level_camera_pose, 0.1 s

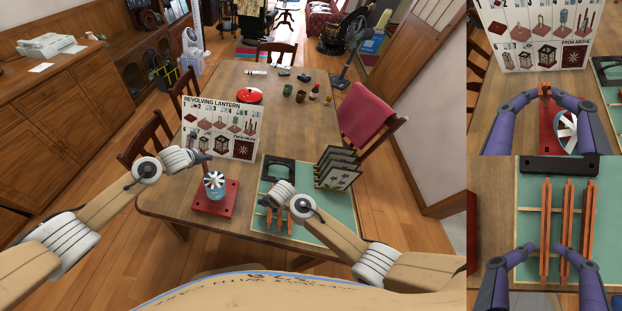R 160 723 307, 6 97 25, 97 0 -23, 30, tips 0 -24 146, 0 23 146. L -126 562 455, 16 72 67, 97 0 -23, 11, tips 0 15 145, 0 -12 146. Base. Head -9 51. Camera 1506, 0 78 63, 100 0 0
R540681327506597525597500477030t500500500i500500500 L468641364516572567597500477011t500500500i500500500 B500500500 E500500

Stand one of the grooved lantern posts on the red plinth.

R540681327506597525597500477031 L468642364516572567597500477001t500473485i500539474
